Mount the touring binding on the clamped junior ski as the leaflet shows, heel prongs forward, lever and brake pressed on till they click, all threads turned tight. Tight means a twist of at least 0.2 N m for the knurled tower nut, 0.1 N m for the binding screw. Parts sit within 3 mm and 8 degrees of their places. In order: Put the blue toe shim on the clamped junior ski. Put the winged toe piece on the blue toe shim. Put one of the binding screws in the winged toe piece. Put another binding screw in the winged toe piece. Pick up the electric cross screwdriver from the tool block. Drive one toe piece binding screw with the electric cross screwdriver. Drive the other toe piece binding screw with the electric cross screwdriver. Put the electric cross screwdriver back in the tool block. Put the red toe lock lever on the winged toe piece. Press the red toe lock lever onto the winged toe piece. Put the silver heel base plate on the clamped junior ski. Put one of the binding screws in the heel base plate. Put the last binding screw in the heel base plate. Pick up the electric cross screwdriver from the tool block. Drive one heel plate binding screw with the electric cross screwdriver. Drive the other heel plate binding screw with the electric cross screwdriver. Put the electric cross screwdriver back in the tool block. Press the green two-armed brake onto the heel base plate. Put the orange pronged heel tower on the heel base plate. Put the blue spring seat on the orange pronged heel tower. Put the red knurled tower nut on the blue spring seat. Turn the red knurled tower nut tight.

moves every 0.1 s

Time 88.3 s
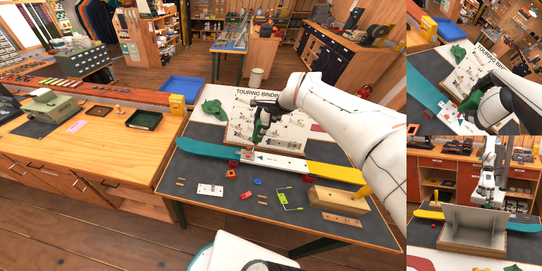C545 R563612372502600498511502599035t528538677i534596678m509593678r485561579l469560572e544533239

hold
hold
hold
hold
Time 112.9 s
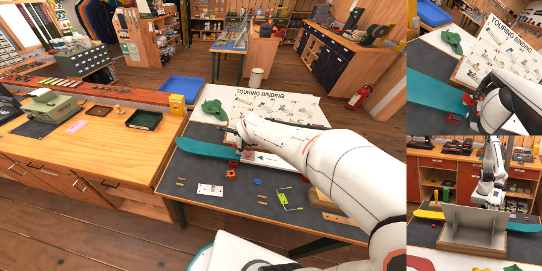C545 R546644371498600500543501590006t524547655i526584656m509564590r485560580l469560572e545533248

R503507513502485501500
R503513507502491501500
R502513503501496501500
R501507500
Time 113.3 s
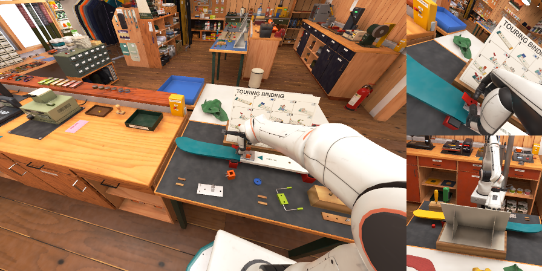C545 R547649376498600500524501597006t524547654i525584657m509564589r486561579l469560572e545533253

hold
hold
hold
R501501498504500502500
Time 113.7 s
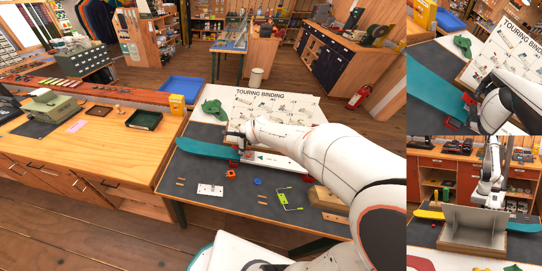C545 R547650376497600500524500597006t524547654i525584657m509564589r486561579l469560572e545533253

R501503497507500503500
R501506497506500502500
R500507498503500502500
R500505499
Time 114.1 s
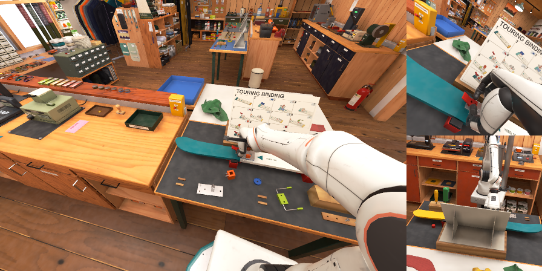C545 R547652376494600508524494597006t524547654i525584657m509564589r486561579l469560572e545533252

R501503499
R501503499
R500505499
R500505499
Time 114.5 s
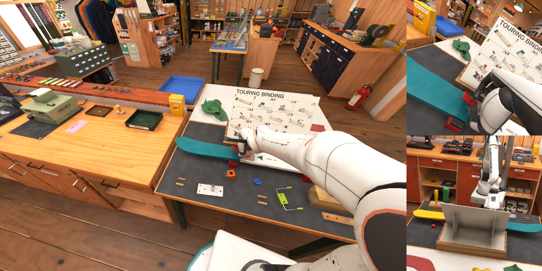C545 R547653376493599508524493597006t524548653i525585658m509564589r486561579l469560572e545533253

Rt501507498i501491496
hold
hold
R501503498500501500500
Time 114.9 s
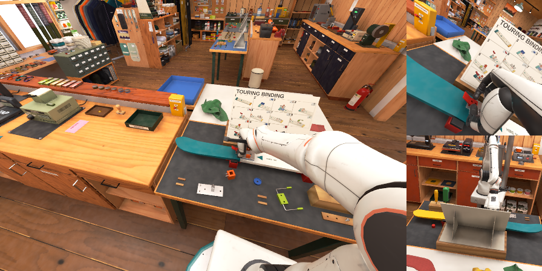C545 R547653376493599508524493597006t524548653i525585658m509564589r486561579l469560572e545533253

R501502499500502500500
hold
R500503498
R500504498
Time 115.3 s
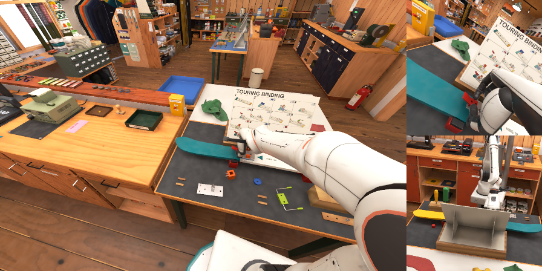C545 R547653376494599509526493596006t524548653i525585658m509564589r486561579l469560572e545533252

hold
R501505498
R501506498
hold
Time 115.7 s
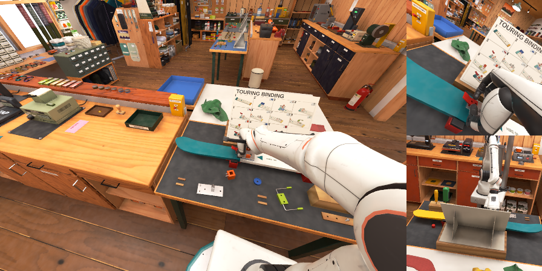C545 R547653376494599509526493596006t524548653i525585658m509564589r486561579l469560572e545533253

R501506498
hold
hold
R501500498
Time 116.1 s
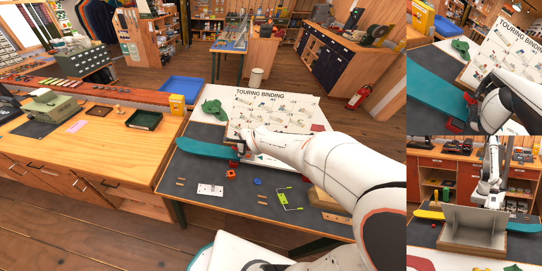C545 R547653377494599509526493596006t524548653i525585658m509564589r486561579l469560572e545533253

R501497498
R500497498
hold
hold
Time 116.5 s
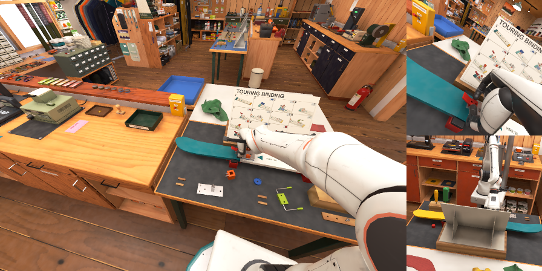C545 R546653376494599508526493596006t524547654i525584657m509564589r486561579l469560572e545533252

R501499500
hold
hold
R501498499503501500500
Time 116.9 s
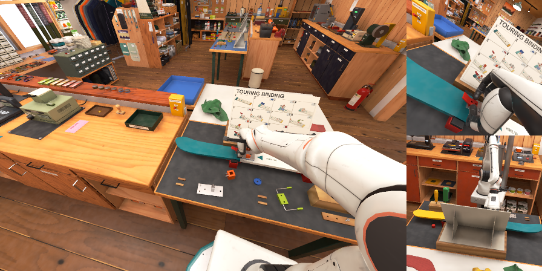C545 R547653376494599508526494596006t524547654i525584657m509564589r486561579l469560572e545533252

R502497499505501500500
R501497499506501500500
R501499499505500501500
R500500499504500501500
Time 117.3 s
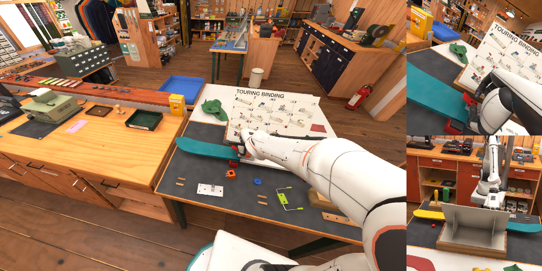C545 R547652376493598516527486595006t524547654i525584657m509564589r486561579l469560572e545533250

R500500499
hold
hold
hold
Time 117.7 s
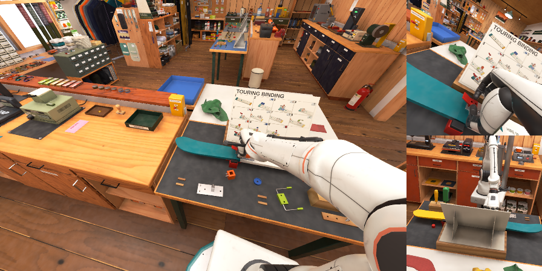C545 R547652376493598518527485595006t524547654i525584657m509564589r486561579l469560572e545533249

R501501499
R500503499499500499500
R500503499
hold
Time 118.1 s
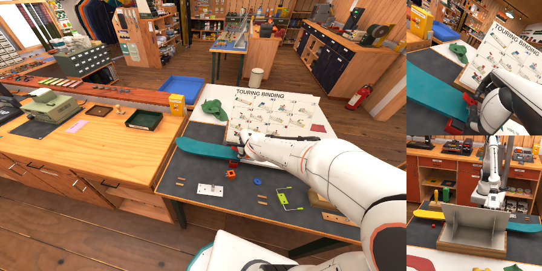C545 R547653376494598517527485595006t524547654i525584657m509564589r486561579l469560572e545533250

R501503499
R501505499
R501505499t502507498i502491496
R501505499
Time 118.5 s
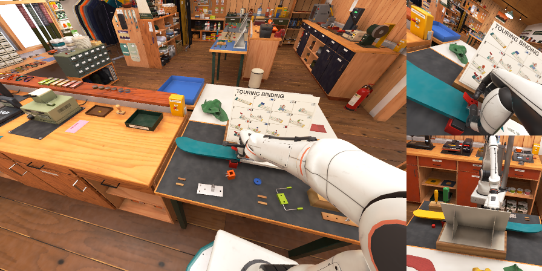C545 R547653377494598517527485595006t524547653i525585657m509564589r486561579l469560572e545533251

hold
hold
R501503499499501500500
R501502499499502499500
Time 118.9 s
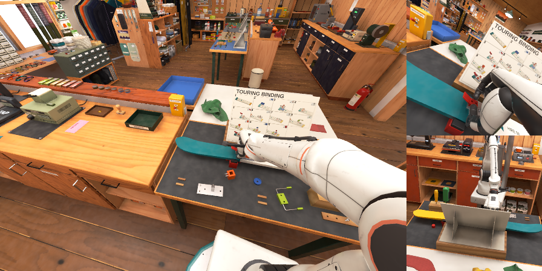C545 R547653377494598517528485595006t524547653i526585657m509564589r486561579l469560572e545533251

hold
hold
R501503499
R501504499
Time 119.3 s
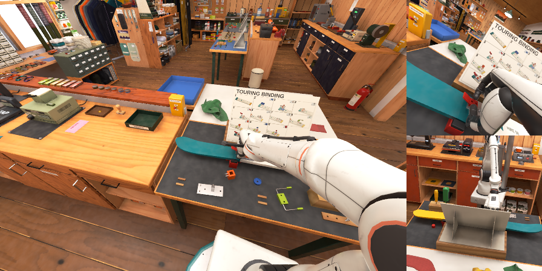C545 R547653377495598517528485595006t524547653i526585657m509564589r486561579l469560572e545533251

R501505499
R501506499
hold
hold
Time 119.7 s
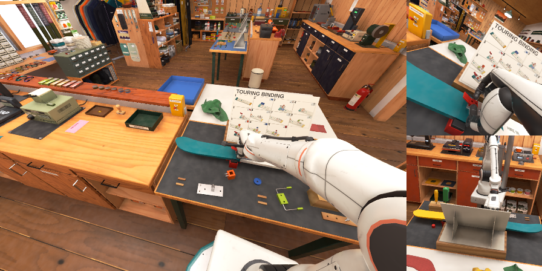C545 R547654377495598517528485595006t524547653i526585657m509564589r486561579l469560572e545533251

R501501499
R501498499
R501497499
hold
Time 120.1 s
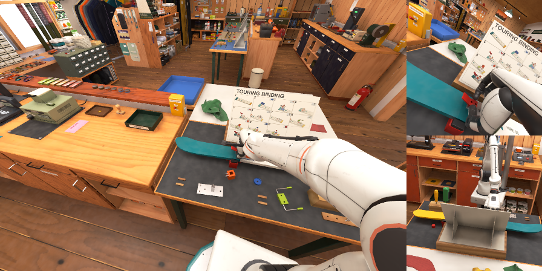C545 R547653376495599516529486595007t525546655i526583657m509564589r486561579l469560572e545533250

Rt500506497i500495497
hold
hold
R501499500500499500500t500505498i501497499m500500501l501500501
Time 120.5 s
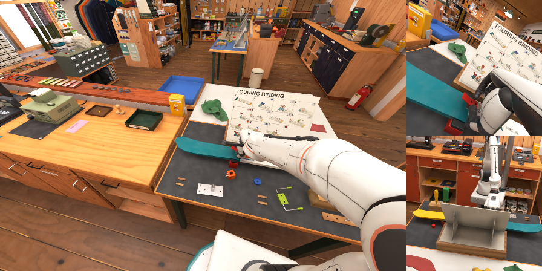C545 R547653376495599516529486595007t524546655i525584657m509564589r486561579l469560572e545533250

R501499501500498500500m500499502r500500501l501499502
R501500500m500499503r500500502
R501501499
R501503499
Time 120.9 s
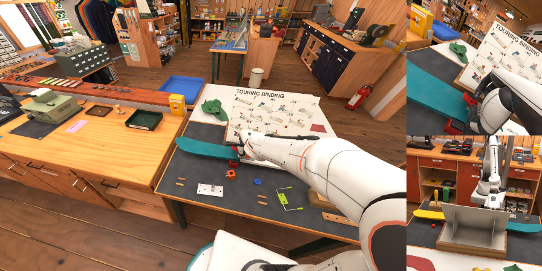C545 R547653377495599516527486595006t524547654i526584657m509563591r486561581l469559574e545533250

R501504499
R500504499i500495498
Rt500505499m500500499r500500499
R501504499t501505499i501493497m500501498l500500499
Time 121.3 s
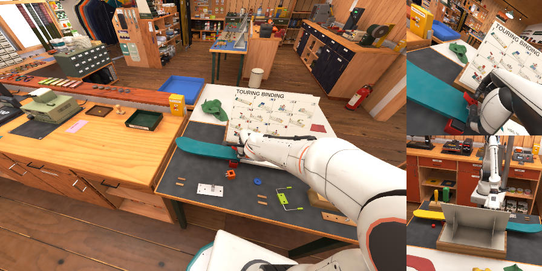C545 R547654377495598517527485595006t524547653i525585658m509563591r486560581l469559574e545533251

Rt501506498i501492496r500501498
Rt501507498l500501499
Ri502491496m500500499
R501503498500502499500
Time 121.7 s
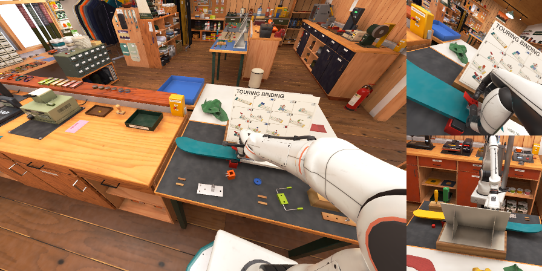C545 R547654377495598517527485595007t524547653i525585657m509564589r486561580l469560573e545533251

R500502498501504498500
hold
R501502499
R501503499
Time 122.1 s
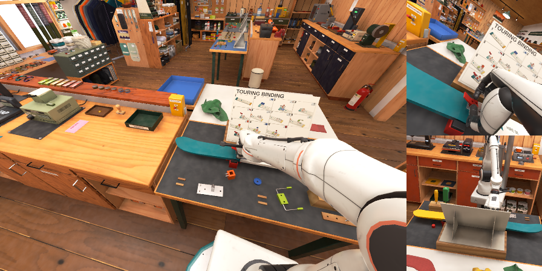C545 R547654377497598518530484594006t524547653i526585657m509564589r486561580l469560572e545533251

R501504499
R501505499
R501506499
hold
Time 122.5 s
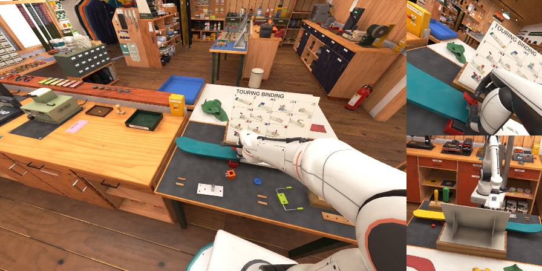C545 R547654377497598518530483594007t524547652i526585657m509564589r486561580l469560573e545533252

hold
R501501498
R501498498
R501498499
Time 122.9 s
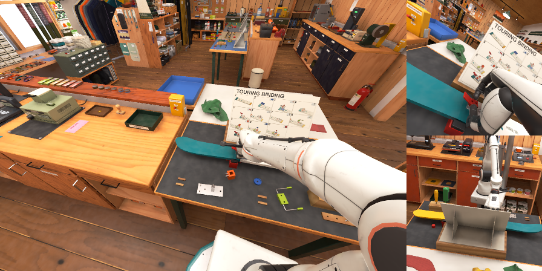C545 R547653377497598518530484594006t524547654i526585657m509564589r486561580l469560573e545533250

hold
hold
R501498498503501499500
R501497498505502499500
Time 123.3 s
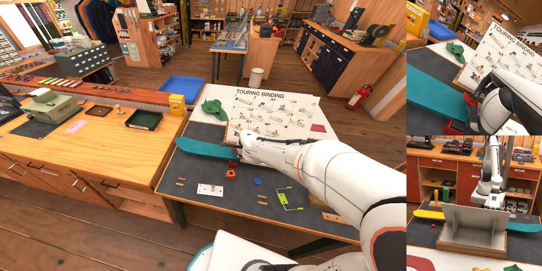C545 R547653376498598520531481593007t524546654i526584657m509564589r486561580l469560572e545533250

R500497498506502499500t502509497
R501499498506501499500
R500501498506501499500
R499500499505501500500
